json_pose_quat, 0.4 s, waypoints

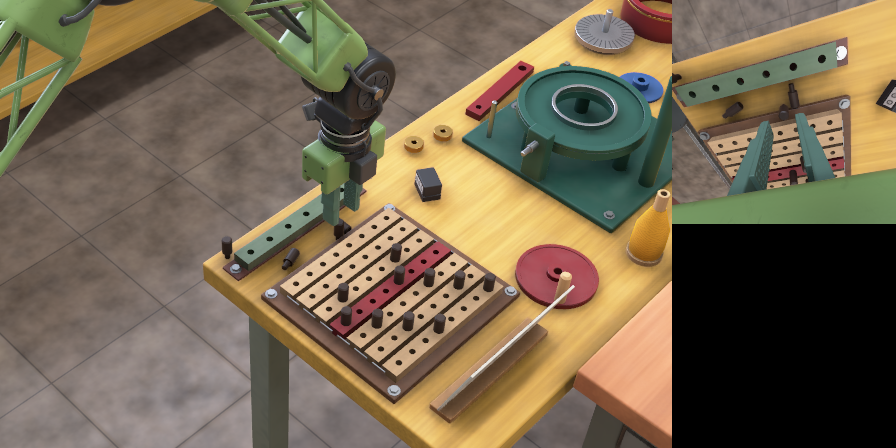R 896 -58 53, 0 -1 -100, 100 0 0, 30. Camera 75 -783 1134, 53 47 -71, 69 -72 4
{"arm": {"position": [0.896, -0.058, 0.053], "rotation": [0.002, 0.708, 0.706, -0.002], "gripper": 0.030}}

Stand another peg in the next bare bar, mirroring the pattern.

{"arm": {"position": [0.897, -0.056, 0.020], "gripper": 0.023}}
